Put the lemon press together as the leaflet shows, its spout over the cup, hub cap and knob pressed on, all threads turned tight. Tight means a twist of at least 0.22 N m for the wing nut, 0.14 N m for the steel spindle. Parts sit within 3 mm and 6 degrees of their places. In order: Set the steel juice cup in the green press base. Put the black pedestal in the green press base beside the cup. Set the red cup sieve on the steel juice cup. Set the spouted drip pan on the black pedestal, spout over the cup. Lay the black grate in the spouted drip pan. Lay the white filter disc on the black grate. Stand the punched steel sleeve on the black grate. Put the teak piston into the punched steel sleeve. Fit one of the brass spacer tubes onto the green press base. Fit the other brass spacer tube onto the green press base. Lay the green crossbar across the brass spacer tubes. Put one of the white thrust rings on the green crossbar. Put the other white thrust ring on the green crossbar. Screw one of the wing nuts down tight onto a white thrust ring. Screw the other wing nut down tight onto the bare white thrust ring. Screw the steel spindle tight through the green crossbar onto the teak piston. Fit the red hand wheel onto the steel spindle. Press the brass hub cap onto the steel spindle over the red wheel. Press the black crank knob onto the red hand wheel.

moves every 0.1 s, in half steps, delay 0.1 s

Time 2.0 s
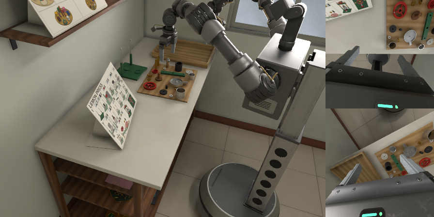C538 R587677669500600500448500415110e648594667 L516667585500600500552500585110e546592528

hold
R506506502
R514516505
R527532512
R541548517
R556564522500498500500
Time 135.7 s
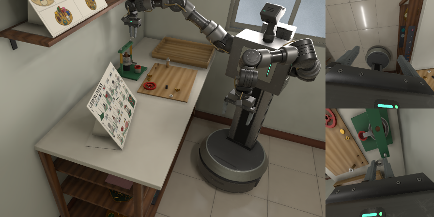C538 R457688696501600500409501541021e530619673 L596693488500600500421500561110e656618512

R480488503
hold
hold
hold
hold
hold
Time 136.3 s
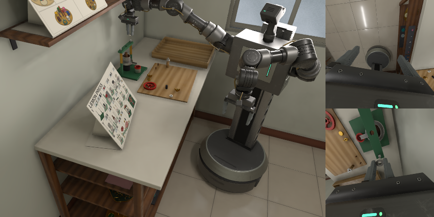C538 R453686696500600500409500541021e526625672 L596693488500600500421500561110e656618512

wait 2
R500518500
R502536502
R502540502
R500530500
R500520500
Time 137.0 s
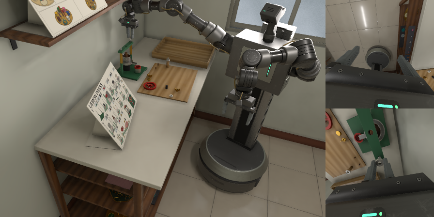C538 R453692697500600500409500541021e526626673 L596693488500600500421500561110e656618512

R500516500500498502500
R502518500
R500526500
R500522500
R500514500
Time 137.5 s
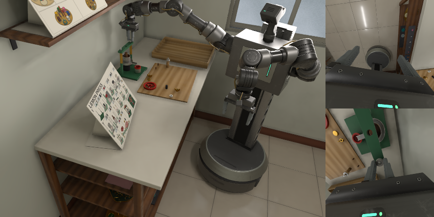C538 R453697697500600500409500541021e526627674 L596693488500600500421500561110e656618512

hold
R500502500
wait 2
R500500500498500500510
R500500500498500500509
hold
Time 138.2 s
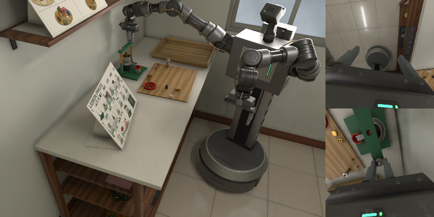C538 R453698697500600500409500541031e526627675 L596693488500600500421500561110e656618512

hold
R502490500
R502476500
R500466500
R500466500
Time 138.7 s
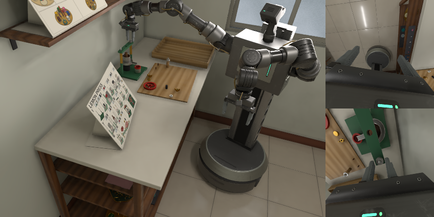C538 R453695697499600499409500541030e526627674 L596693488500600500421500561110e656618512

R506474494
R515486483
R526496466
R539500451
R552506436
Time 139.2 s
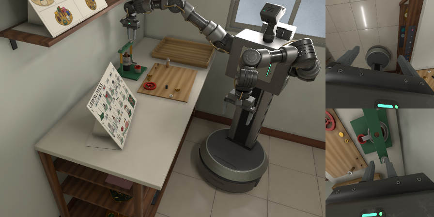C538 R457691692499600499409500541030e529621673 L596693488500600500421500561110e656618512

R563512421
R568520413
R570526413
R570534413e530468502
R566540415e520486521
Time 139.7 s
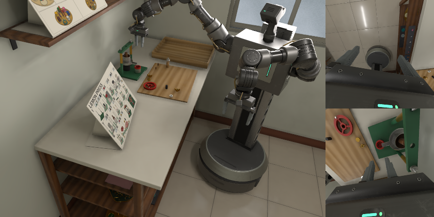C538 R474697670499600500409499541030e541604669 L596693488500600500421500561110e656618512

R566544417500500498508e509504535
R566546417e497518542
R566546415e490522533
R566544415e489516511
R566544415e485512493
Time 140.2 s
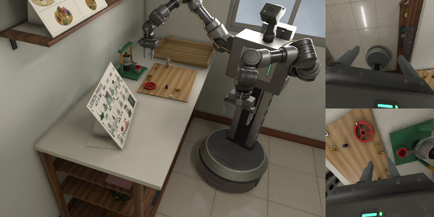C538 R489708650500600500409500541038e542607677 L596693489500600500421500561110e656618512

R568544415e475522494
R566544415e471526486
R566546415
R564544415
R568544415
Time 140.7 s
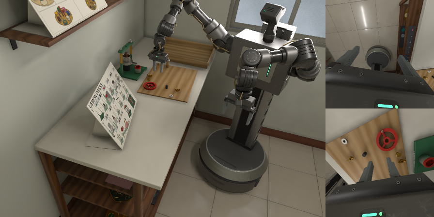C538 R506719629500600500409500541038e536611672 L596693489500600500421500561110e656618512

R568544417e468528442
R566546417e465534436
R559548424e463542436
R551548434e467542436
R542544447e470546450
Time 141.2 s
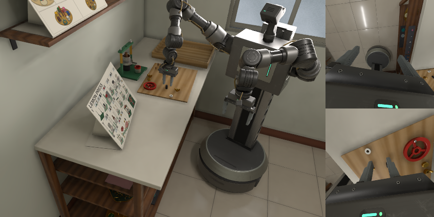C538 R523732607500600500409500541038e526620653 L596693488500600500421500561110e656618512

R529538462e477538462
R518530477e486528473
R507520491
R502512498
hold
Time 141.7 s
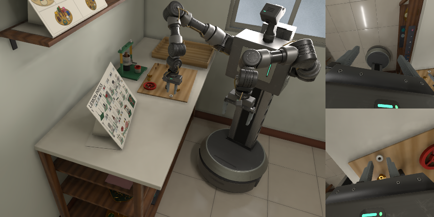C538 R527739601500600500409500541038e523626646 L596693488500600500421500561110e656618512

hold
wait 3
R500512500
R500526500
R500530498
R500524498
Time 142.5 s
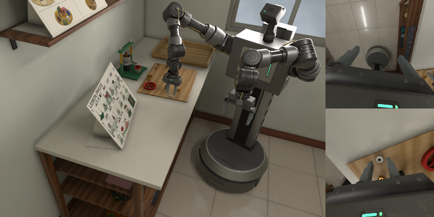C538 R527742601500600500409500541038e522628645 L596693488500600500421500561110e656618512

R500516500
R502508502
R502502500
hold
hold
